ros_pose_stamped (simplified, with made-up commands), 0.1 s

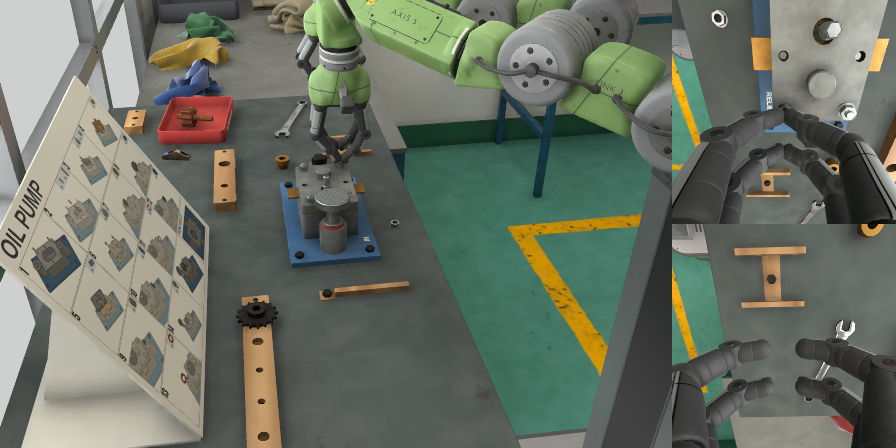R 444 -432 110, 0 0 -100, 100 1 0, 18, tips 18 -17 131, 18 17 130, -18 17 130, -18 -17 130. L 460 -179 94, 0 -10 -99, 100 -1 0, 0, tips 18 6 146, 18 -7 147, -18 -5 146, -18 5 146. Base. Camera 584 834 606, -10 -84 -54, -99 12 -2
right_pose: {position: {x: 0.4443, y: -0.4323, z: 0.1101}, orientation: {x: 0.703, y: 0.711, z: 0.000, w: 0.000}}
right_gripper: {position: 0.0180}
right_thumb: {thumb_x: 0.0182, thumb_y: -0.0170, thumb_z: 0.1309}
right_index: {index_x: 0.0184, index_y: 0.0170, index_z: 0.1303}
right_middle: {middle_x: -0.0184, middle_y: 0.0171, middle_z: 0.1305}
right_ring: {ring_x: -0.0184, ring_y: -0.0170, ring_z: 0.1305}
left_pose: {position: {x: 0.4602, y: -0.1787, z: 0.0936}, orientation: {x: 0.711, y: 0.702, z: -0.035, w: 0.036}}
left_gripper: {position: 0.0000}
left_thumb: {thumb_x: 0.0181, thumb_y: 0.0061, thumb_z: 0.1464}
left_index: {index_x: 0.0184, index_y: -0.0071, index_z: 0.1465}
left_middle: {middle_x: -0.0184, middle_y: -0.0046, middle_z: 0.1459}
left_ring: {ring_x: -0.0184, ring_y: 0.0051, ring_z: 0.1456}
base: {forward: 0.0000, left: 0.0000, turn_left: 0.000}

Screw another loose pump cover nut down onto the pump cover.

right_pose: {position: {x: 0.4447, y: -0.4323, z: 0.1100}, orientation: {x: 0.703, y: 0.711, z: 0.000, w: 0.000}}
right_gripper: {position: 0.0181}
right_thumb: {thumb_x: 0.0182, thumb_y: -0.0173, thumb_z: 0.1308}
right_index: {index_x: 0.0184, index_y: 0.0165, index_z: 0.1304}
right_middle: {middle_x: -0.0184, middle_y: 0.0166, middle_z: 0.1307}
right_ring: {ring_x: -0.0184, ring_y: -0.0165, ring_z: 0.1305}
left_pose: {position: {x: 0.4527, y: -0.1770, z: 0.0918}, orientation: {x: 0.870, y: 0.490, z: -0.044, w: 0.025}}
left_thumb: {thumb_x: 0.0180, thumb_y: -0.0159, thumb_z: 0.1341}
left_index: {index_x: 0.0184, index_y: 0.0226, index_z: 0.1269}
left_middle: {middle_x: -0.0184, middle_y: 0.0248, middle_z: 0.1263}
left_ring: {ring_x: -0.0184, ring_y: -0.0235, ring_z: 0.1270}
base: {forward: 0.0001, left: 0.0000, turn_left: 0.000}
